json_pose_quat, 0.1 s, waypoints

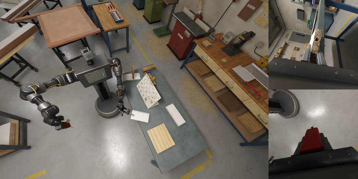R 505 -422 495, -1 1 -100, 99 -15 -1, 42. L 591 248 8, 86 52 0, 0 0 -100, 16. Base. Camera 953 14 1575, -41 24 -88, 45 89 4
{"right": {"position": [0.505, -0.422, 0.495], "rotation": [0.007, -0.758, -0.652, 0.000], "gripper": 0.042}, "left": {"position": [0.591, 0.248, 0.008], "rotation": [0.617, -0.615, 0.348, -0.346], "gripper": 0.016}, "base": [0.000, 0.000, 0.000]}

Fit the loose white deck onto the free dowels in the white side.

{"right": {"position": [0.504, -0.422, 0.496], "rotation": [0.004, -0.757, -0.653, 0.002], "gripper": 0.032}, "left": {"position": [0.591, 0.248, 0.041], "rotation": [0.614, -0.616, 0.348, -0.349], "gripper": 0.000}, "base": [0.000, 0.000, -0.001]}
